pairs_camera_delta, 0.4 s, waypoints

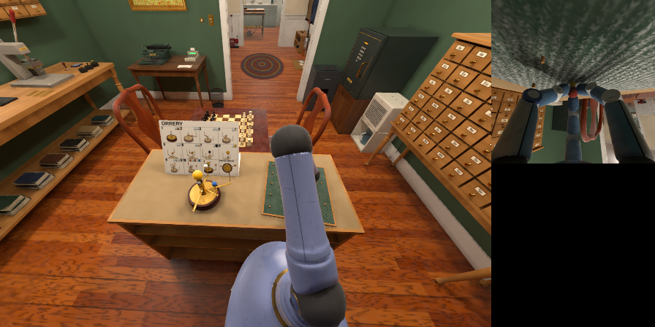R 348 73 894, 35 11 93, -52 -80 29, 12, tips 0 -15 146, 12 7 146, -10 6 145. Base. Camera 740, 0 -68 -74

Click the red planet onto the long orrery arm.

position x=-15 y=-36 z=-47 rotation rx=+0.0 ry=-0.4 rz=+0.4 grip=-12 thumb thumb_x=+0 thumb_y=+11 thumb_z=-5 index index_x=-14 index_y=-8 index_z=-8 middle middle_x=+12 middle_y=-7 middle_z=-7 | base forward=+0 left=+0 turn_left=+0.0
